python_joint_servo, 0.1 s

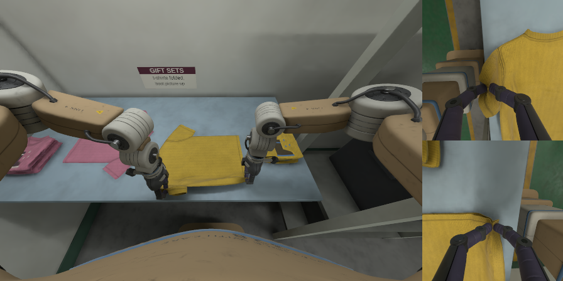R joints 84 16 -108 96 -72 -4 -10, 332 -150 58, -8 0 -100, -100 0 8, 0, tips 0 -8 146, 0 8 147. L joints 90 21 -108 123 -75 -11 11, 278 171 95, 0 0 -100, 100 0 0, 0, tips 0 0 144, 0 -16 145. Torso joints 557. Base. Head 0 52. Camera 94 0 619, 61 0 -79, 0 -100 0
right.servo_j([1.471, 0.271, -1.879, 1.677, -1.260, -0.061, -0.169])
right.gripper.move(0.000)
right.move_thumb(0.000, -0.008, 0.146)
right.move_index(0.000, 0.008, 0.147)
left.servo_j([1.565, 0.369, -1.886, 2.146, -1.306, -0.188, 0.185])
left.gripper.move(0.000)
left.move_thumb(0.000, 0.000, 0.144)
left.move_index(0.000, -0.016, 0.145)
torso.move(0.557)
base.move(0.000, 0.000, 0.000)
head.move(0.001, 0.908)

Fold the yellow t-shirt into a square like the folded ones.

right.servo_j([1.512, 0.250, -1.920, 1.625, -1.232, 0.027, -0.198])
right.move_thumb(0.000, 0.018, 0.130)
right.move_index(0.000, -0.030, 0.121)
left.servo_j([1.649, 0.362, -1.928, 2.100, -1.246, -0.104, 0.139])
left.move_thumb(0.000, -0.020, 0.131)
left.move_index(0.000, 0.016, 0.127)
torso.move(0.556)
